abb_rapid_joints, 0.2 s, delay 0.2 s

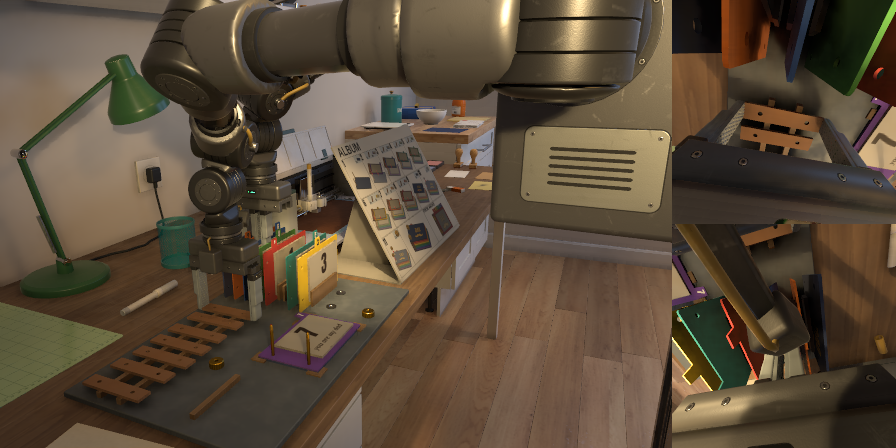R joints 98 -4 -126 65 -59 22 69, 602 -50 99, 0 0 -100, 100 7 0, 5. L joints 91 0 -127 69 -55 14 76, 582 79 30, 0 0 -100, -100 -6 0, 99. Torso joints 711. Base. Camera 9 701 422, 48 -83 -29, -87 -49 -2
T_ROB_R: MoveAbsJ [97.9,-4.0,-126.4,65.2,-58.7,22.0,69.0], vmax, fine, tool0;
T_ROB_R: g_MoveTo 4.7;
T_ROB_L: MoveAbsJ [91.1,0.2,-127.0,68.7,-55.3,13.7,76.1], vmax, fine, tool0;
T_ROB_L: g_MoveTo 98.7;
Set_torso [711.1];
Set_base [0.0,0.0,0.0];

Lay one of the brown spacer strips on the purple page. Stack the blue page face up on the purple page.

T_ROB_R: MoveAbsJ [105.3,-2.8,-123.3,68.5,-63.2,26.3,69.2], vmax, fine, tool0;
T_ROB_R: g_MoveTo 0.0;
T_ROB_L: MoveAbsJ [97.6,7.8,-123.6,90.1,-57.4,7.6,85.9], vmax, fine, tool0;
T_ROB_L: g_MoveTo 88.0;
Set_torso [709.5];
